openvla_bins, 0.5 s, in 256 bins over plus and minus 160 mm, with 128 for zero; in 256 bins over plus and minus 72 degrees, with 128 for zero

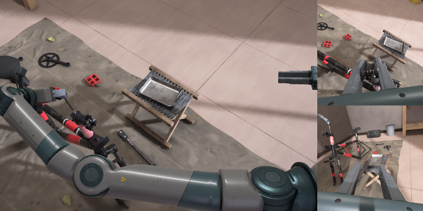R 527 -122 1335, -94 -5 34, 31 -53 79, 45. L -365 -44 1121, 23 -13 96, 96 -13 -25, 28. Camera 1596, 1 -58 -81

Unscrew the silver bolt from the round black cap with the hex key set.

128 128 128 128 128 128 89 130 133 133 128 130 130 0
